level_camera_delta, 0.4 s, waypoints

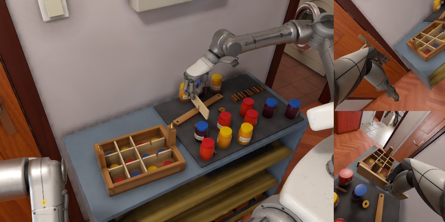R 119 731 893, -4 100 -2, -89 -5 -45, 1, tips 17 42 134, 26 59 136, 6 58 135, -12 47 60. L -316 679 427, 0 100 0, 35 0 -94, 104, tips 9 10 133, 25 -112 135, 7 -113 135, -11 -113 131. Base. Camera 944, 1 68 74, 100 -2 0

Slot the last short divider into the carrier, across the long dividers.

R384484403500502501499t501523490i497488495m500490494r500499500 L500500500 B500500500
